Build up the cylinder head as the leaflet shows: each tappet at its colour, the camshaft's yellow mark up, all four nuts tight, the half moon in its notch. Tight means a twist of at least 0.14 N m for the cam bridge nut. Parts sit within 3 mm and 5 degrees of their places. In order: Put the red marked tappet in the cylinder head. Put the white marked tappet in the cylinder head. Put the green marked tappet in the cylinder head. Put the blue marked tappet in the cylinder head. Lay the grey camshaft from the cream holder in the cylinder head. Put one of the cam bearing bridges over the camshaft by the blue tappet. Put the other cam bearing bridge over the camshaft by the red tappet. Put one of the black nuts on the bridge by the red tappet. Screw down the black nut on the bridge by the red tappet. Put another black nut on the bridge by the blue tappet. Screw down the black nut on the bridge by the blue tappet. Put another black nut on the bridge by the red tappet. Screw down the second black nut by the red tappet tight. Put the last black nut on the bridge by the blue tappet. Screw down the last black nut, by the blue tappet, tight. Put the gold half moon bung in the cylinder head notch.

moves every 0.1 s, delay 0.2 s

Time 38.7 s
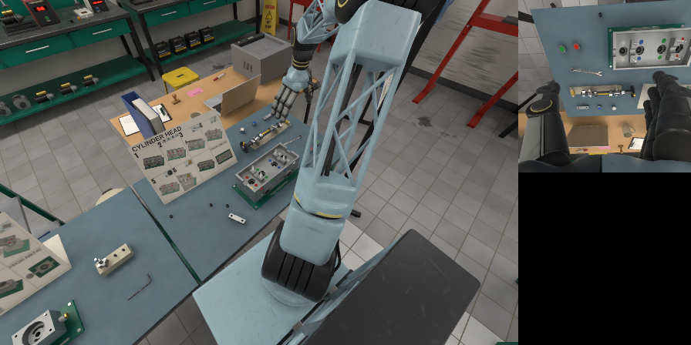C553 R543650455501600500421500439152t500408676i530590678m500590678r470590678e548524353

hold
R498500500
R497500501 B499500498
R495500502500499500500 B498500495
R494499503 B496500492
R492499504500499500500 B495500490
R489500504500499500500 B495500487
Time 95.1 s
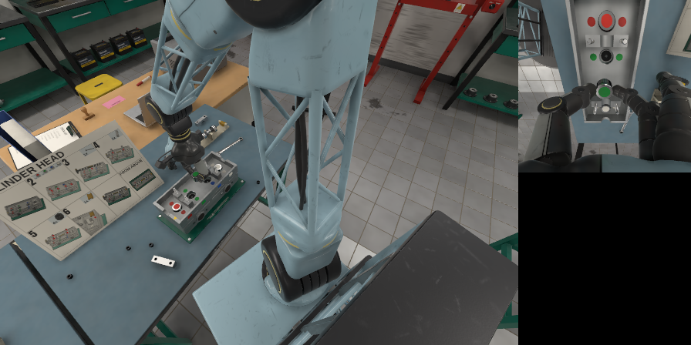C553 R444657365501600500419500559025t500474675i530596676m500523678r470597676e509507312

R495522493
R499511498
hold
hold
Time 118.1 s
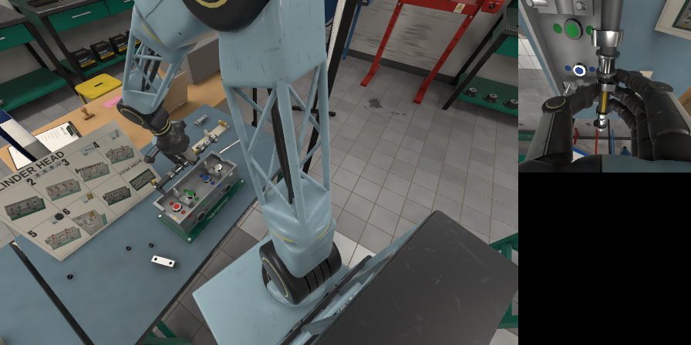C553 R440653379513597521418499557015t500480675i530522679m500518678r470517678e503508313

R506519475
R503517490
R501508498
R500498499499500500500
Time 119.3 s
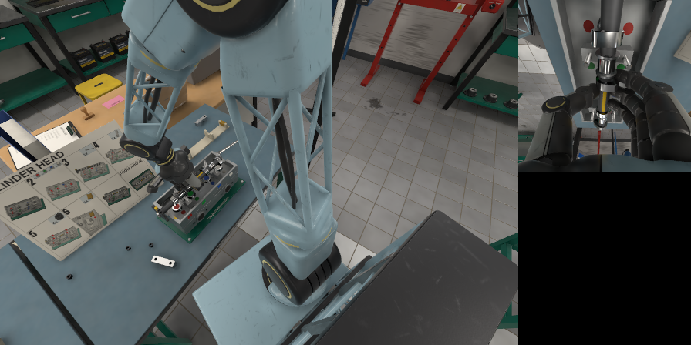C553 R443661364514597520418500557015t500480675i530522678m500518678r470517677e502508311

R500501499
R500501498501499502500
R499501499
R500501499
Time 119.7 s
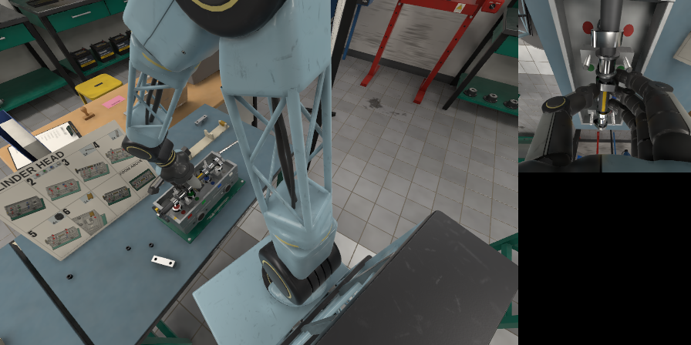C553 R443663364512597520418499557015t500480675i530522678m500518678r470517677e501508312

R500502499499500501500
R500502499
R500501499
R500501499e500502506
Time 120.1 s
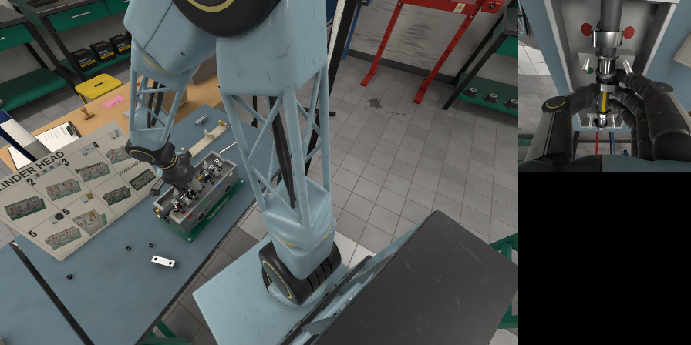C553 R443666364511597520417497556015t500480675i530522678m500518678r470517677e500508313

R500500499e500502506
R501499500e500502503
Re500501499
hold
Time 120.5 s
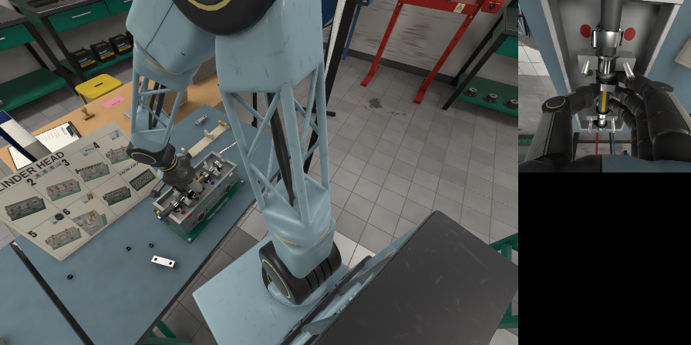C553 R442667363511597521417497556015t500480675i530522678m500518678r470517677e500509315

hold
hold
R500496500
hold
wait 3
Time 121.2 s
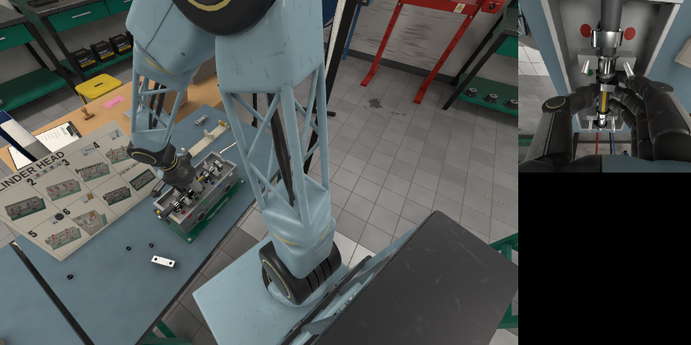C553 R443667364511597520417497556015t500480675i530522678m500518678r470517677e500509315

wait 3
R500500500500500500500t500516493i500490496m500490496r500494498
Rt500505498i500497499m500497499r500498499
Rt500499500i500501500m500501500r500501500
hold
Ri500501500m500501500r500501500
Rt500499500i500501500m500501500r500501500
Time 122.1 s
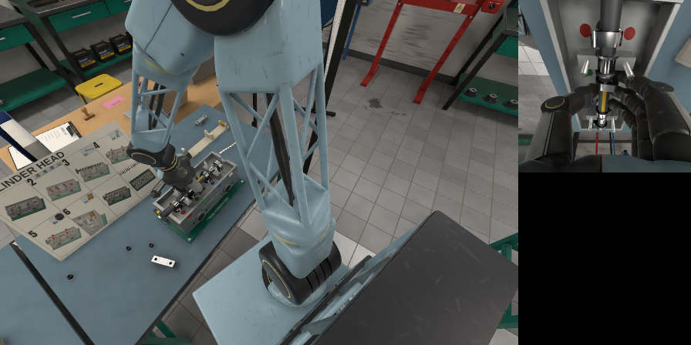C553 R442667364511597521417497556018t500478676i530523678m500519678r470518677e500509315

Rt500497500i500503500m500503500r500504500
Rt500492500i500507500m500508500r500509501
Rt500489500i500509500m500510500r500511501
Rt500489500i500510500m500511500r500511501
Ri500506500r500508500
